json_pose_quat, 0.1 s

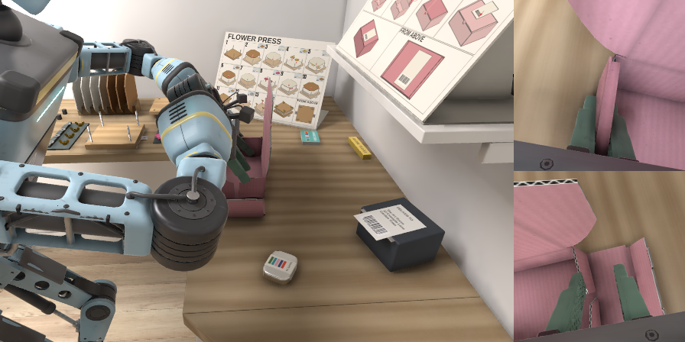R 518 2 98, 50 -2 -87, -19 -98 -8, 32. L 577 238 23, 63 -12 -77, -19 -98 0, 9. Base. Camera 401 -663 517, 18 83 -53, 98 -21 2
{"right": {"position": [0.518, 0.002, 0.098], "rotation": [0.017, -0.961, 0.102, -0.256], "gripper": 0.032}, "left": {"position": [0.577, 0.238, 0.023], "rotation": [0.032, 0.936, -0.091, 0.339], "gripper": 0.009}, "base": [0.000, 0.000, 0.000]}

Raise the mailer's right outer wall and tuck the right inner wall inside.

{"right": {"position": [0.503, -0.037, 0.092], "rotation": [0.076, -0.975, 0.110, -0.175], "gripper": 0.035}, "left": {"position": [0.578, 0.239, 0.015], "rotation": [0.033, 0.930, -0.089, 0.355], "gripper": 0.000}}
